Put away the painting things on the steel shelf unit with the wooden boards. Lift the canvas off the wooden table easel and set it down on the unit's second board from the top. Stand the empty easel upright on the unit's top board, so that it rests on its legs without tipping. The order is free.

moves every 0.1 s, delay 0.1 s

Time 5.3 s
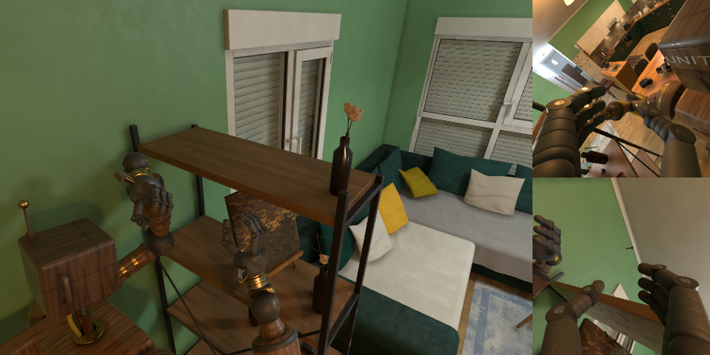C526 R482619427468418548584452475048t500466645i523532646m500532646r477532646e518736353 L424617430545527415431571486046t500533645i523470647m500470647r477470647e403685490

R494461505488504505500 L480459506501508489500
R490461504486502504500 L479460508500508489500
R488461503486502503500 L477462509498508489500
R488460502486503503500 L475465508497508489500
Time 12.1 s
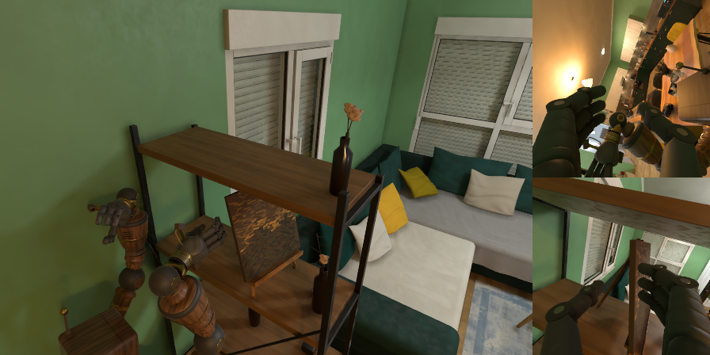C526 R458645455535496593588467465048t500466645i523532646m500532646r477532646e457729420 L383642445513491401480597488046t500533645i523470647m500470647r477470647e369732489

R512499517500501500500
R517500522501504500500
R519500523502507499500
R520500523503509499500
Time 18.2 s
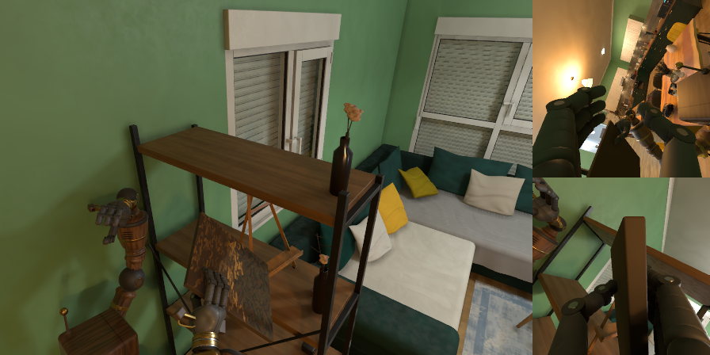C526 R462651406487466593573433486007t500488643i523514646m500513646r477512645e497740395 L383642445513491401480597488046t500533645i523470647m500470647r477470647e369732489

R475496468504484491500
R474495469505484491500
R474494470505484491500
R474493472506484492500
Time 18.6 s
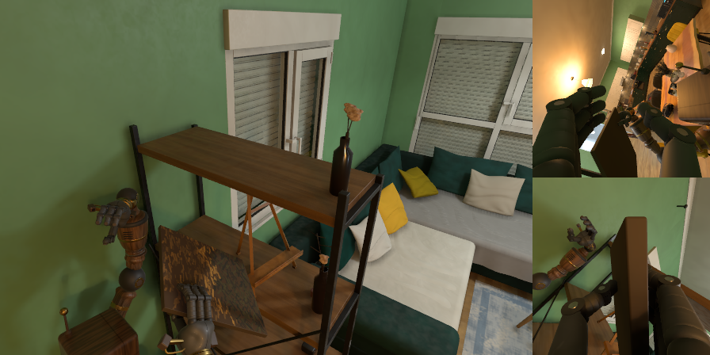C526 R450650392461465585565424498007t500488643i523514646m500513646r477511645e499740386 L383642445513491401480597488046t500533645i523470647m500470647r477470647e369732489

R474493473507484492500
R474493474507485492500t500522489i500481491m500484493r500488495 L501500503
R475493475508485493500 L503501505499499500500
R475493476509485493500 L504501506499498500500
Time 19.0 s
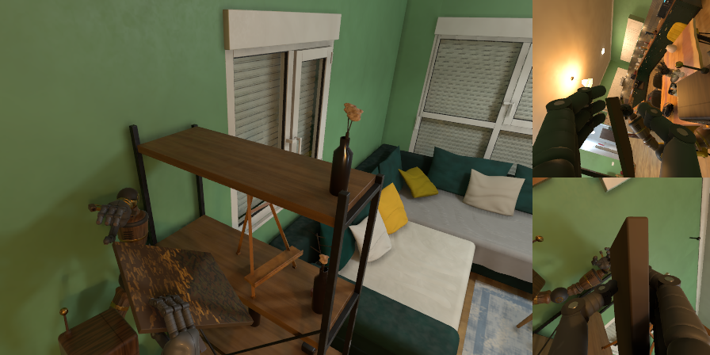C526 R438647380439464570555417505007t500488643i523514647m500513646r477511645e499738383 L383642446513491401480597488046t500533645i523470647m500470647r477470647e369732489

R475493477510485493500 L505501507499498500500
R474493477510485493500 L505500507499498500500
R475493478510486494500 L504500507499498500500
R477494479511487495500 L503501506499498500500
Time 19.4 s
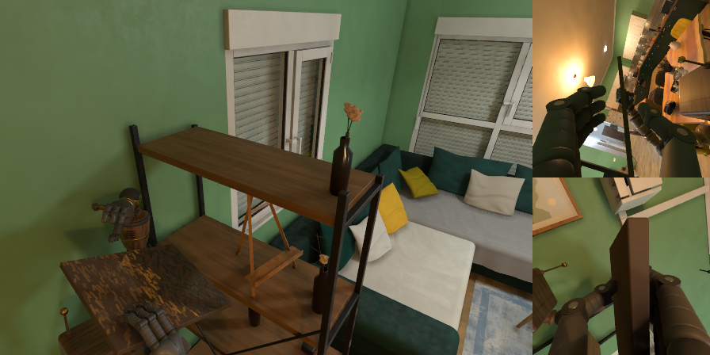C526 R427645369422463550545411505007t500488643i523514647m500512646r477511645e497736383 L386643449516489402481597486046t500533645i523470647m500470647r477470647e369733490

R478494480511487495500 L503501505499498499500
R481495483509488496500 L504500505499499499500
R484495485508490497500 L503500504499499500500
R486496487507492498500 L502500503
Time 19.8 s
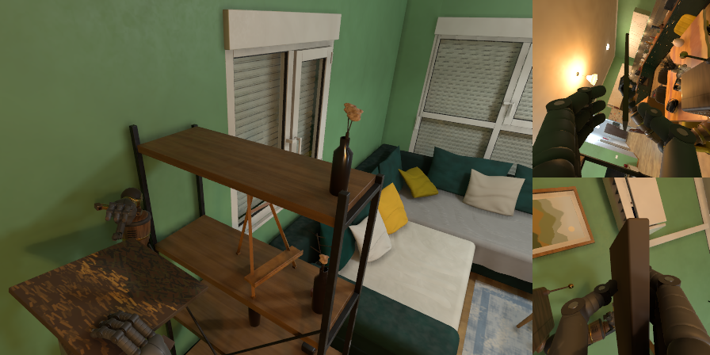C526 R418642360412463529539408500007t500488643i523514647m500512646r477511645e494734386 L387643452518487403482597484046t500533645i523470647m500470647r477470647e370734491

R489497490506494499500 L502500502
R494499495 L501500501499500500500
hold
R500499500501499500500 L500500500500500500500
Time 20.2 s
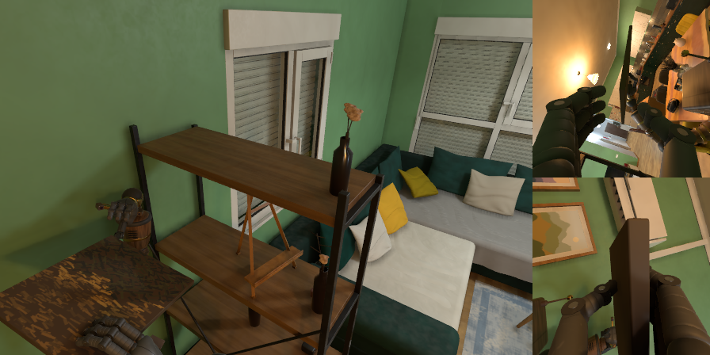C526 R414642356410463521538407497007t500488643i523514647m500512646r477511645e492733388 L388643452519486403481597483046t500533645i523470647m500470647r477470647e370735492

R500499500t500521490i500480490r500489496
hold
hold
hold
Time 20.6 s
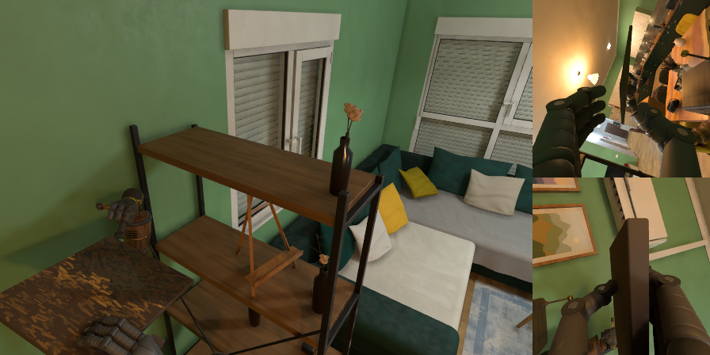C526 R414642356409463520538407498007t500488643i523513646m500512646r477511646e492733388 L388643452519486403482597483046t500533645i523470647m500470647r477470647e370735492

L498504490498499501500
L495507480496498502500
L497504473497498501500
L501499468498499500500
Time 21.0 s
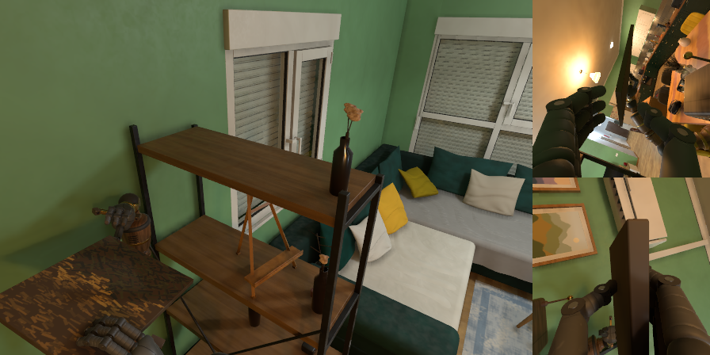C526 R415642356409463520538407498007t500488643i523513646m500512646r477511646e492733388 L387645447521483404480596479046t500533645i523470647m500470647r477470647e372739495

L505496465
L507494465t500496500i500504500m500504500r500504500
L506494468t500495500i500505500m500505500r500505500
L505495472t500495500i500505500m500505500r500505500
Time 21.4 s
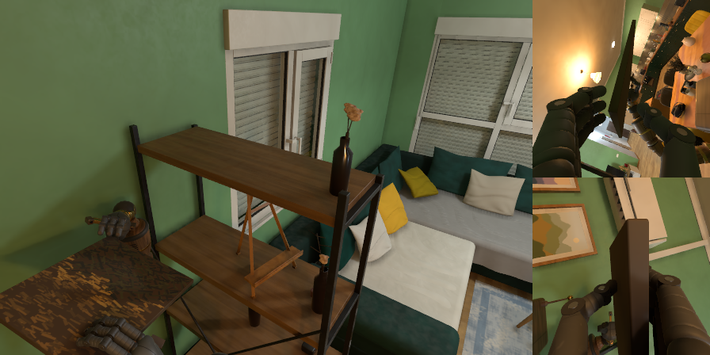C526 R415642356409463520538407497007t500488643i523513646m500512646r477511646e492733388 L389643432522482404481596478043t500532645i523471647m500471647r477471647e377739492

L505495477t500495500i500505500m500505500r500505500
L504496480t500495500i500505500m500505500r500505500
L503497484t500495500i500505500m500505500r500505500
L502498488t500495500i500505500m500505500r500505500
